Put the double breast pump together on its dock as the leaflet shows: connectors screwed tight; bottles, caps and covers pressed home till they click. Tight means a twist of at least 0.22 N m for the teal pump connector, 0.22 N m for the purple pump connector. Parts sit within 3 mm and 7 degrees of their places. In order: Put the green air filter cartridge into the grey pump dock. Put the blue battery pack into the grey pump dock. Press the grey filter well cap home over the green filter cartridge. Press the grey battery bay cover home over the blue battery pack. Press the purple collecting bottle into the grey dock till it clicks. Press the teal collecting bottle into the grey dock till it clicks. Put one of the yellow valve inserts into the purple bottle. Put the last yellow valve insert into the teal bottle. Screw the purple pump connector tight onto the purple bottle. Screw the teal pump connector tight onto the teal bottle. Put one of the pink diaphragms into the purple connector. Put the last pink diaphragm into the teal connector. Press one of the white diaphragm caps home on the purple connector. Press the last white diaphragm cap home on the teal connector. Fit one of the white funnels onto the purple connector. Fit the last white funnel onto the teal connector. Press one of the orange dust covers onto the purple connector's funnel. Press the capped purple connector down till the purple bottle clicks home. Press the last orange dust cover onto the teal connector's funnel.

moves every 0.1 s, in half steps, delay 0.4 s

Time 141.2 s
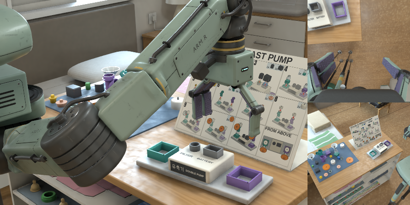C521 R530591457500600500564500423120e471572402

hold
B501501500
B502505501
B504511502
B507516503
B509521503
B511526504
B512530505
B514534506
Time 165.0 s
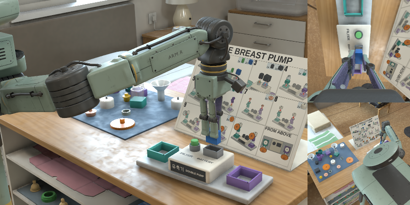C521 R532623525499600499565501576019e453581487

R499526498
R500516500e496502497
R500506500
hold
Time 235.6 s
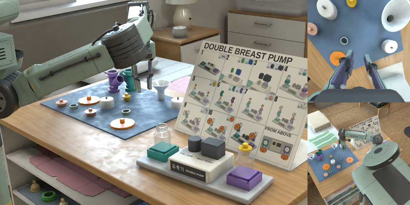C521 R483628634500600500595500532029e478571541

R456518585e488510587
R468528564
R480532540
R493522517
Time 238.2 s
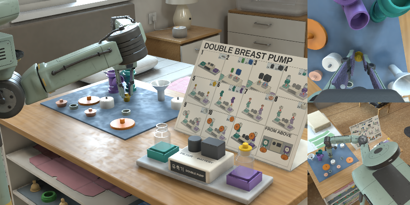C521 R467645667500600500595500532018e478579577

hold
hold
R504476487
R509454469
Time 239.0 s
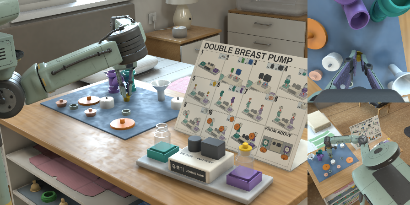C521 R467644666500600500595500532011e478579576

R528476393e505516396
R529476391e501524396
R528478393e490512402
R528476393e480502396
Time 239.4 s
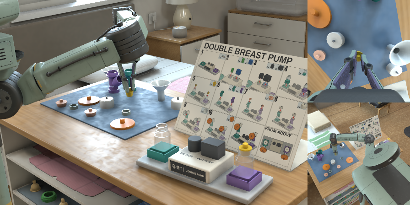C521 R472634649500600501595499532011e479573558

R528474393e474502401
R530476392e468504402
R530476392e460496408
R529476391e451490408
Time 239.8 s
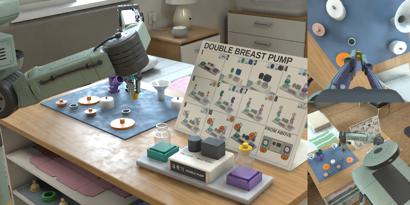C521 R478629626500600501595499532011e478575536

R527474391e446492413
R527476396e449502423
R529476395e450508429
R529476395e450512433
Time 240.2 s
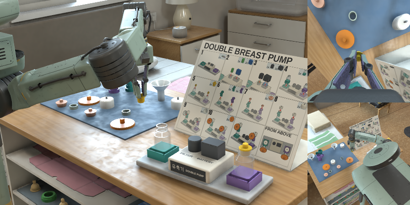C521 R484624604500600501595499532011e471575515

R530476392e447506440
R529476395e441494447
R527480396e444496452
R526486401e445492459
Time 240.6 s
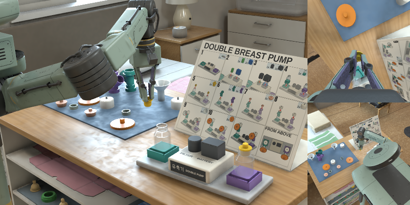C521 R490618581500600501595500532011e460575497

R521504422e450484469
R515518450e468490482
R508516476e486502489
Re496502497
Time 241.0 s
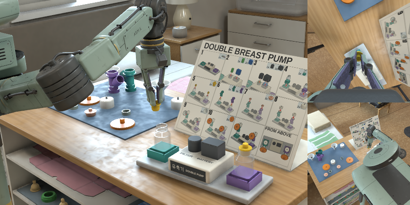C521 R496613559500600501595500532011e448576485

hold
hold
hold
hold
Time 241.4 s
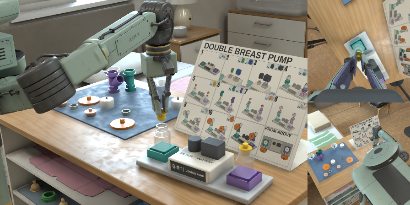C521 R499615547500600500595500532011e441575480

hold
R500514500
R500526500
R500530500
R499526498
R499526498
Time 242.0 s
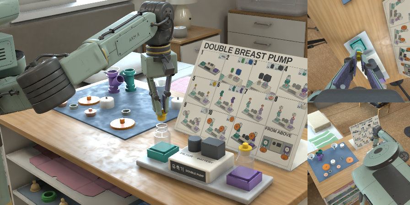C521 R499615547500600500595500532011e441575480

R500524500e498506496
hold
R500504500
hold
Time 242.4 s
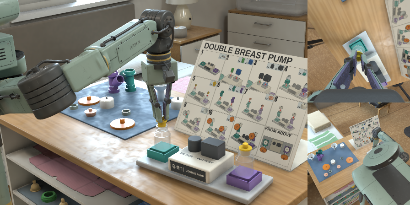C521 R499621547500600500595500532011e441578479

hold
R500502500500500500515
hold
hold
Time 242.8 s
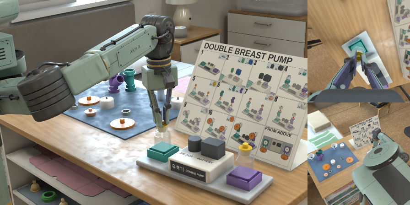C521 R499624547500600500595500532011e441579479

hold
hold
hold
hold
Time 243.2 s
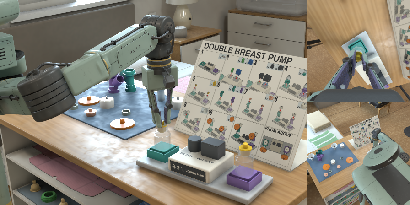C521 R499624547500600500595500532020e441579479

hold
R496480509
R490460525500502500504
R482460557500510500500e521464527
R473476588500518500506e532458540
R470490603500522500500e541460549
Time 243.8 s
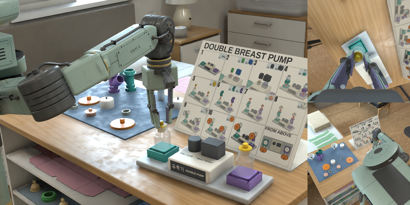C521 R499624547500600500595500532026e441579479

R469498601500522500500e543468552
R466500605501522502500
R467502602501522502505e558498560
R468502604502522499500e559500566
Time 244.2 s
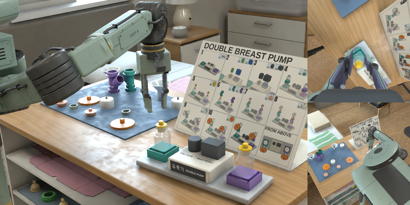C521 R495617561500600500597500523033e445572484

R469502601502520499505e554500569
R467500602502520499500e558510578
R468500604501520502503e558514587
R470502603501520502500
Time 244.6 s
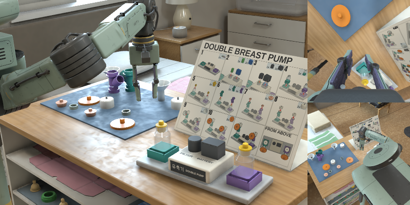C521 R488617583500600500600500507038e456567497

R468502604502520499500e539498593
R467500602502522499500e531494594
R469502601502522499505e527500596
R468502604502520499500
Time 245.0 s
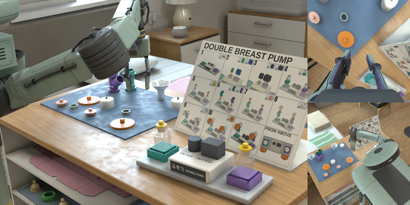C521 R481617605500600500600500492044e468568514

R467502602502520499505e516506602
R469500601502520499500
R467502602500520500500
R469502601503520501500e497510603
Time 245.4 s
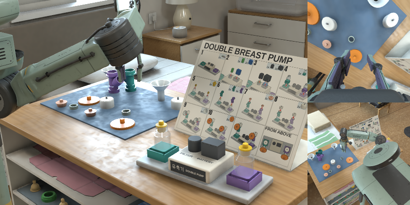C521 R474617627500600500597500476049e475567535

R468502604503520501505e493522605
R469502601502520499500
R468502604502522499505
R469500601502522499500
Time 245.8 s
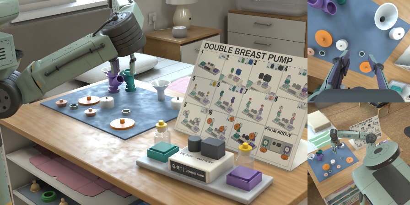C521 R467617649500600499592500461052e477567558

R470502603502520499503e458502598
R471506601502522499500e452502594
R472512591502522499500e452508586
R480522566502514499500
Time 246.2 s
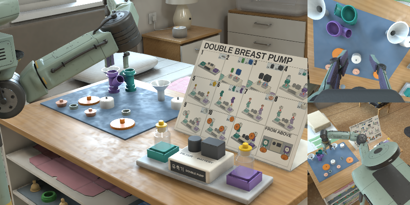C521 R460618671499600500585500447060e474570580

R490528541
R498520521
hold
R500500500502500499500
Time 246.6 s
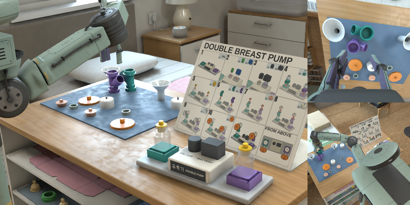C521 R453620691499600499576500435063e463572601

hold
hold
hold
hold
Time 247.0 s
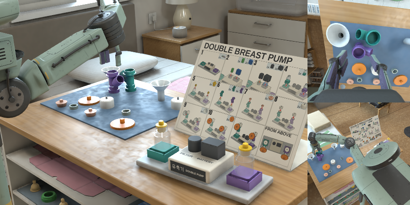C521 R453623695500600500575500434063e461574606

R500518500
R500534500
R503540501
R501534502
R500522500
hold
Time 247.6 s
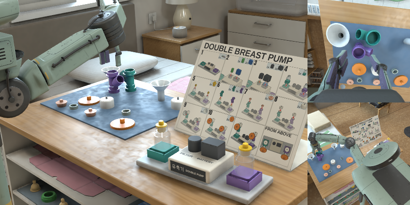C521 R452624695500600500575500434063e461575606

hold
R500498500500502500468
hold
R500500500500500500500
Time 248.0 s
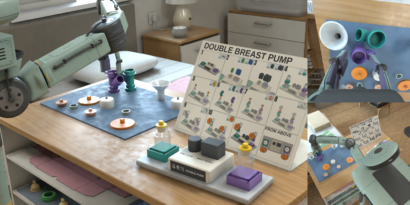C521 R453631695500600500575500434063e463579606

hold
hold
hold
hold
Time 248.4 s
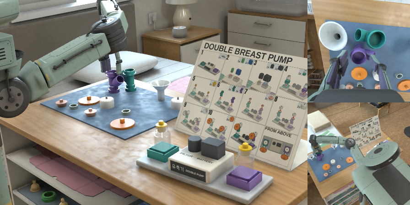C521 R453631695500600500575500433058e463579606

hold
hold
hold
R500470500e493480499
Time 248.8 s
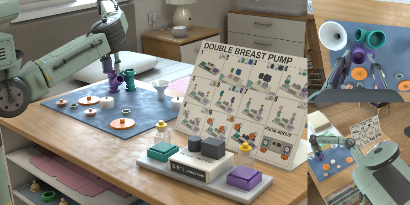C521 R453631695500600500575500434042e463579606

R500438500e487466500
R499408498e479454502
R504400491500498500500
R515414468500492500500
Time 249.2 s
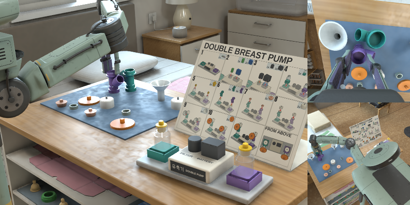C521 R453631695500600500575500434042e463579606

R529438442500484500500
R540464421500476500500
R547480408498468501500e546486411
R550492400498466501500e545492405
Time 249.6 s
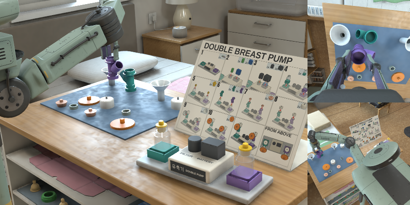C521 R453614695500600500575500434042e459570606

R552496399498470501500e541498405
R552496399498470501500e536504405
R552496399498470501500e530506406
R549496398498470501500e524510407
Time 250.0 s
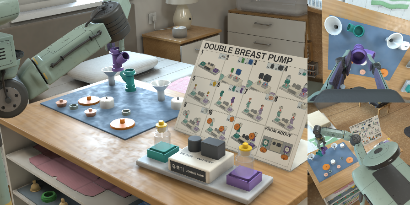C521 R461605679500600501585500447042e467566591

R550496400498470501500e519512409
R552494399498470501500e515514411
R552494399498470501500e509514412
R551496402498472501500
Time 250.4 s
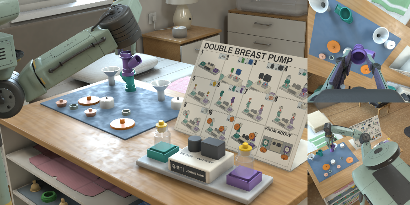C521 R471603658500600501595500468042e475566570

R550496400497472499500
R550496400497470499500e490504415
R550496400498470501500e478488414
R548494401500472500500e479500421
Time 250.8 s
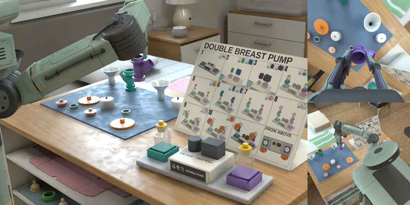C521 R482602637500600501599500489042e478569550

R551494402500472500500e477502424
R553494401498470501500e470492428
R549494403498470501500e472498436
R548494401499470498500e471500439
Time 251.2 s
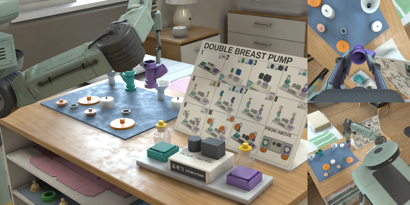C521 R493601616500600500599500511042e476570532

R550494400499470498500e466492443
R550494400499472498500e470498450
R551494402500472500500e476506458
R553494401500470500500e472492463
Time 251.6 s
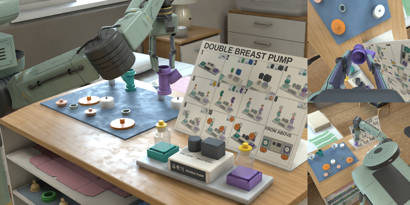C521 R503600595499600501595501532042e470570516

R550494400497470499500e473488469
R549494398497470499500e479500473
R549496403499470498500e489510479
R549496403500472500500e490506485
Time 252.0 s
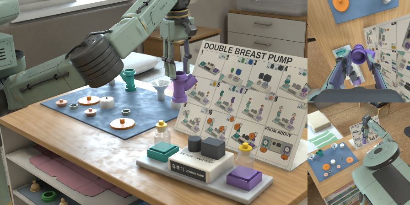C521 R514599573500600501586500552042e464571505

R549494403500472500500e486488491
R550492400499470498500e489484497
R551492402498470496500e499494503
R549496403499470498500e509502509
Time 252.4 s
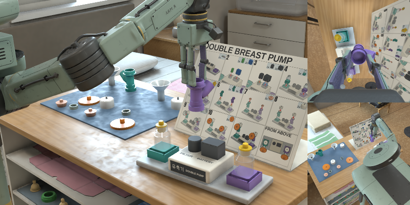C521 R525597552499600501572500569042e460570499

R551496402497470499500e516502519
R549500407497468499500e521500527
R544506419499470498500
R532516441499480498500
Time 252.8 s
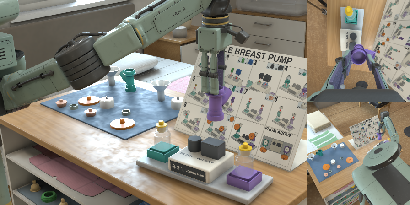C521 R535596531499600501556500583042e458569498

R521526462
R511520483
R504508495
hold
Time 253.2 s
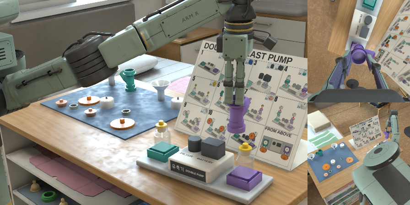C521 R545596511499600501535499593042e463570504

hold
hold
hold
hold
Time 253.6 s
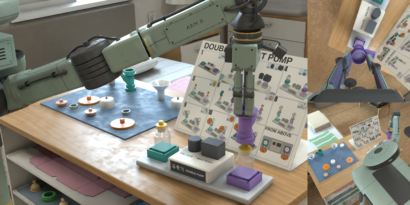C521 R548600505499600500532500595042e464572505

R501510502499500498500
R499522503
R499524503
R501520502
R502520499
R500520500
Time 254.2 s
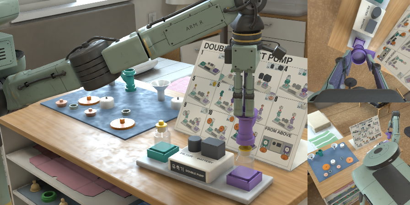C521 R548601506500600500532500595042e464572504

R500512500
hold
hold
R501504502500522500500
